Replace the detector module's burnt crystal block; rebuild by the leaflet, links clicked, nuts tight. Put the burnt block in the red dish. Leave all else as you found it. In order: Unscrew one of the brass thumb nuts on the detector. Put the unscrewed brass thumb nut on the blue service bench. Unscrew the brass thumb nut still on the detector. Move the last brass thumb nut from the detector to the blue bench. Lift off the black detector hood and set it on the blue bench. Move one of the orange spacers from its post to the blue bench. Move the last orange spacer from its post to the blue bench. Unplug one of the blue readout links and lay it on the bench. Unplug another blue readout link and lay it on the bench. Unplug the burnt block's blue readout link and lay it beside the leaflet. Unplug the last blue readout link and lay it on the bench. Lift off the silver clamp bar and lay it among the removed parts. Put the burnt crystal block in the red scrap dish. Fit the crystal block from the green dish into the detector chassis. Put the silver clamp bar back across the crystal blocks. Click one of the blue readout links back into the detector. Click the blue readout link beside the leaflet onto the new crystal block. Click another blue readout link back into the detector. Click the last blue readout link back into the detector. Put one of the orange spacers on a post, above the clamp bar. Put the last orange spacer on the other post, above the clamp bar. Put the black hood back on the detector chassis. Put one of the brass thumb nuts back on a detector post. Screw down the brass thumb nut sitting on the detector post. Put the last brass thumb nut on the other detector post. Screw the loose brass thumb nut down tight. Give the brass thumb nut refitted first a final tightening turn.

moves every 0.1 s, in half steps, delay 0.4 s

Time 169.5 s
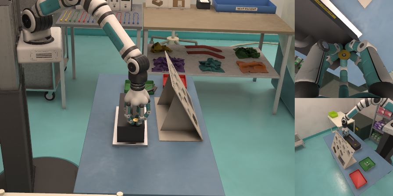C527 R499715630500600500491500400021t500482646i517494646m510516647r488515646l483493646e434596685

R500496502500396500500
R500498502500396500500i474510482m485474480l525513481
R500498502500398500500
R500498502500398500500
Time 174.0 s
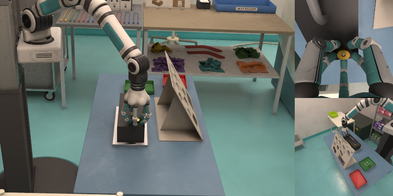C527 R499715630500600500540500409036t500474647i525492646m515521646r485521647l475492647e434596685

R496496500498602500500
R496496502500604498500
R498498502500604498500
R498498502500576500500
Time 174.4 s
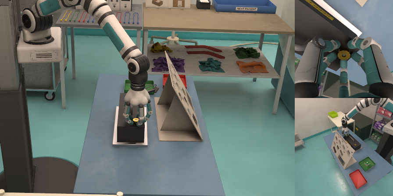C527 R499715630500600500463500407036t500474647i525492646m515521646r485521647l475492647e434596685

R498498502500532500500
hold
hold
Rt500501500
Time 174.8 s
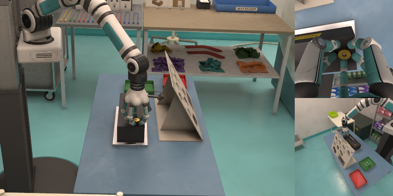C527 R499715630500600500412500453036t500474647i525492646m515521646r485521647l475492647e434595685

Rt500504500i497501500m498497500r502497500l504501500
Rt500508500i493502500m496494500r504494500l507502500
Rt500510500i491503500m494492500r506491500l510503500
R498496500500502500500t500506500i490503500m494492500r503495500l505501500
Rt500501500i499500500m500500499r501500500l503501500
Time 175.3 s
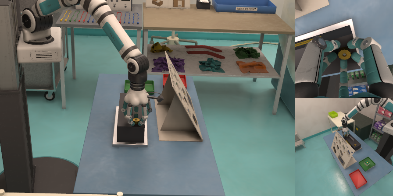C527 R499715630500600500406500466036t500474647i525492646m515521647r485521647l475492647e434595685

R498500502500492500500t500509494i489504493m493490492r508490492l512503493
R498500502500454500500t500517490i479507486m487481485r515480485l523507485
R498498502500416500500t500522486i472509479m482474479r519475478l529509478
R498496502500400500500i473509481r518476480l528509480
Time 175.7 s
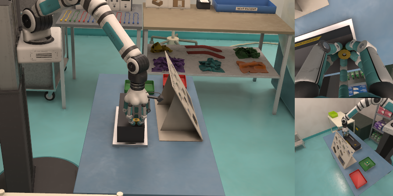C527 R499714630500600500406500466024t500481648i519494648m512517649r488516648l481494648e434595685

R498496502500398500500m483475481r518476480
R500496500500396498500m484475481
R500496500500396498500
R500496502500398500500
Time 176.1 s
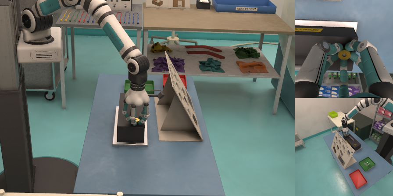C527 R499715630500600500422500437022t500482646i518494646m511517646r489515647l483495646e434596685

R500496502500396500500
R500496502500396498500
R500496502500398498500
R500496502500398500500
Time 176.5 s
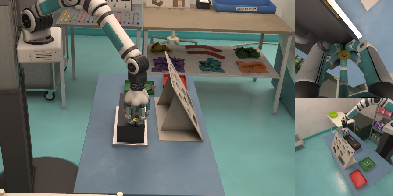C527 R499715630500600500501500400021t500482646i518494646m511516646r488515646l483495646e434596685

R500496502500396500500
R500496502500396500500
R500496504500396500500
R500496504500396498500
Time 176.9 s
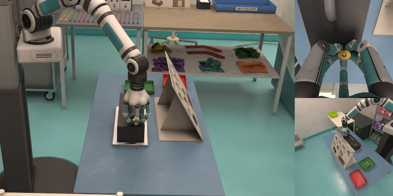C527 R498715630500600500572500430021t500482646i518494646m511516646r488515646l483495646e434596685

R500496504500396498500i474510481m486475481l528507480
R500496504500398500500
R500496504500398500500
R500496504500396500500
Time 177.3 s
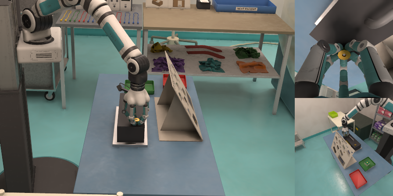C527 R499715630499600500600501493021t500482646i518494646m511516646r488515646l483495646e434596685

R498496504500396500500
R498496504500396500500
R498496504500396500500
R498496504500398500500
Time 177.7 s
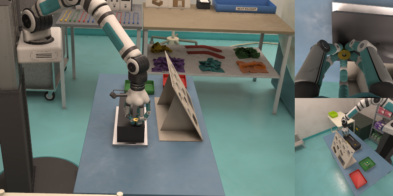C527 R499715630500600500568500573021t500482646i518494646m511516646r489515646l483495646e434596685

R498496504500398500500
R498496504500400500500
R498498504500432500500
R498498504500474500500
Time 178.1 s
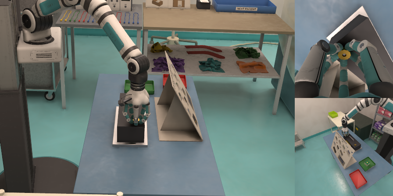C527 R499715630500600500495500600021t500482646i518494646m511516646r489515646l483495646e434596685

hold
hold
R496496502500500500500t500513493i483508490m491484491r511485490l518504490
Rt500502499i497501499m498497499r502497499l503501499
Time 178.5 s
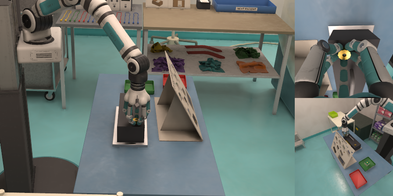C527 R499715630500600499440500580021t500482646i518493646m512516646r489515646l483495646e434596686

Rt500499500i501500500m500501500r500501500l499500500
R498498502500508500500
R498500502500546500500t500500499i500500499m500500499r500501499l500500499
R498498502500584500500t500500499i500500499m500500499l500500499
R498498502500600500500t500496499i503500499m502503499r497503499l497499499
R498498502500602500500t500494500i506500500m504505500r495505500l494498500
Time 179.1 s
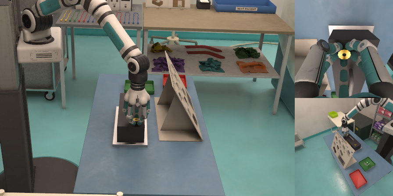C527 R499715630500600499439500579024t500480647i519493647m512517647r488516647l482494647e434595686

R496498502500604500500t500494500m504505500r496504500
R498496502500604500500t500497501i503500501m501502501
R498496502500602500500
R498498502500602500500t500501500i499500500l500499500
